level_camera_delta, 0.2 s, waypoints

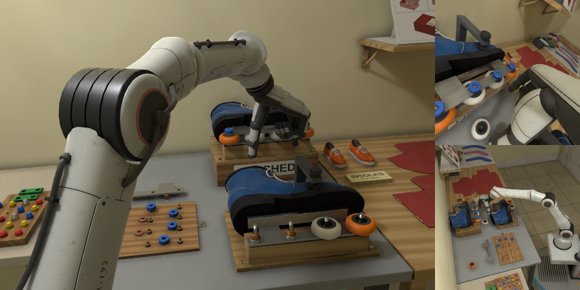R 134 372 887, -7 99 11, 87 1 49, 81, tips 21 -3 177, 21 136 178, 9 61 105, -14 57 94, -30 56 84. Base. Camera 516, -2 38 93, 100 5 0

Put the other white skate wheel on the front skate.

R499546507499494497499t500500500i500500500m500500500r500500499l500500499 B500501500
